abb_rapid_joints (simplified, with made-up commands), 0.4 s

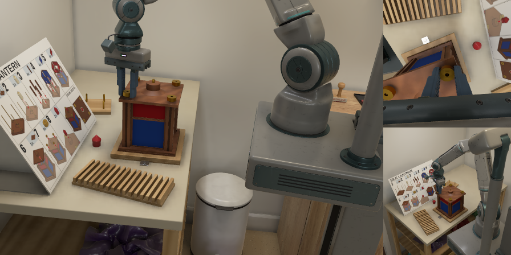R joints 29 32 43 113 -28 47 -52, 517 35 190, -1 1 -100, 99 -15 -1, 23. Torso joints 549. Base. Camera 171 1045 619, 14 -89 -44, -98 -20 8
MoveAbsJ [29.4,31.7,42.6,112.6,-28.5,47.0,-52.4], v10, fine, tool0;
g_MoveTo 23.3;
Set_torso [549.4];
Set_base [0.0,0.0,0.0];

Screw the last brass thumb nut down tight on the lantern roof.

MoveAbsJ [18.2,27.6,27.9,112.6,-17.8,44.3,-5.3], v150, fine, tool0;
g_MoveTo 0.3;
